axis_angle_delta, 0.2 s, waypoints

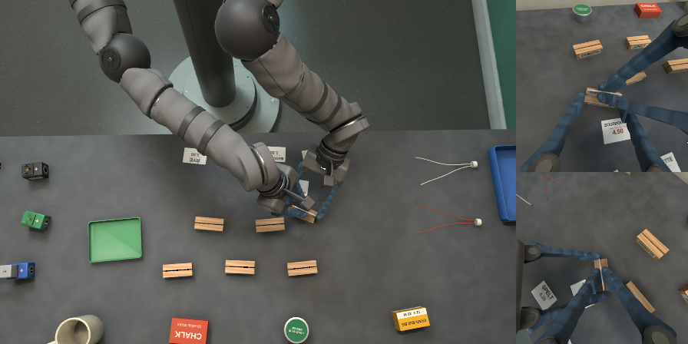R 615 277 48, 21 45 -87, 91 -41 1, 0. L 601 290 24, 59 -26 -77, -41 -91 0, 68. Camera 754 169 1050, -22 0 -97, -1 100 0

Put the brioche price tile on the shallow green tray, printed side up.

right position: 0.1 -0.3 1.7; rotation: -0.01 0.71 -0.71 0.7; gripper: 0.0
left position: 0.0 0.0 -0.1; rotation: 0.96 0.26 -0.12 0.2; gripper: 5.8
